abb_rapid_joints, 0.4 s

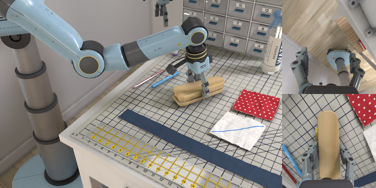R joints 37 12 69 13 -97 -16, 599 -329 32, 17 4 -98, 21 -98 0, 54. L joints 48 0 51 0 -99 0, 615 241 30, 0 0 -100, 0 -100 0, 104. Torso joints 547. Camera 265 -1106 665, 13 78 -61, 98 -20 -4
T_ROB_R: MoveAbsJ [37.4,11.5,69.1,12.6,-96.6,-15.6], vmax, fine, tool0;
T_ROB_R: g_MoveTo 54.1;
T_ROB_L: MoveAbsJ [48.3,0.0,51.3,0.0,-98.9,0.0], vmax, fine, tool0;
T_ROB_L: g_MoveTo 104.0;
Set_torso [547.0];

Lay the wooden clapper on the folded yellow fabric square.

T_ROB_R: MoveAbsJ [37.1,12.2,68.8,14.5,-96.5,-22.4], vmax, fine, tool0;
T_ROB_R: g_MoveTo 30.0;
T_ROB_L: MoveAbsJ [48.2,0.0,51.4,0.0,-99.0,0.0], vmax, fine, tool0;
